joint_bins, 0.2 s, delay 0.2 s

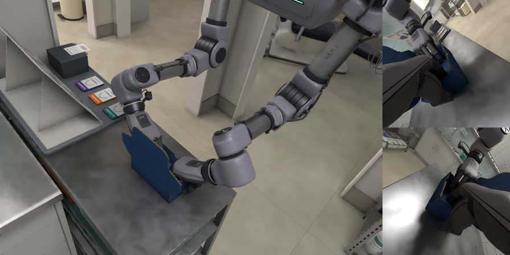R joints 5 -10 91 36 -87 -92, 437 -65 22, 18 16 -97, -2 99 16, 37, tips 15 21 125, 23 72 125, 5 73 125, -11 40 64, -27 37 59. L joints 3 -10 95 33 -85 -91, 434 83 22, 21 -11 -97, -4 99 -12, 26, tips 15 -26 124, 22 -67 125, 5 -67 125, -11 -40 65, -27 -38 59. Torso joints 658. Base. Camera 815 371 697, -58 -45 -68, -71 69 15

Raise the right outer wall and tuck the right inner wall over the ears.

128 128 131 126 126 130 83 128 132 128 128 130 127 128 125 128 128 128 128 128 128 128 128 128 128 128 128 128 30 128 128 128 128 128 128 128 128 128 128 128 128 128 128 128 128 128 128 128
